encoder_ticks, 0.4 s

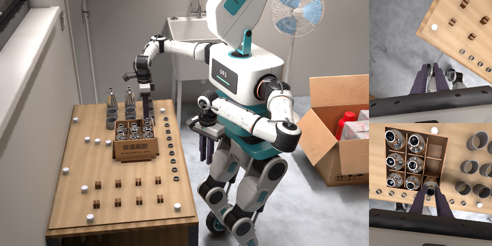R joints 87 59 -83 115 91 -95 76, 407 -260 174, -1 0 -100, -34 -94 0, 27. L joints 90 60 -79 125 96 -99 86, 363 239 206, 0 0 -100, 36 -93 0, 20. Torso joints 350. Base. Camera 1030 1347 1145, -39 -76 -51, -89 46 0
3043,2722,1099,3361,3085,971,2913,27,3072,2733,1144,3471,3142,927,3029,20,350,0,0,2048

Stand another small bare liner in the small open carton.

3010,2724,1085,3363,3052,1004,2910,23,3072,2733,1144,3470,3142,926,3029,20,350,0,0,2048
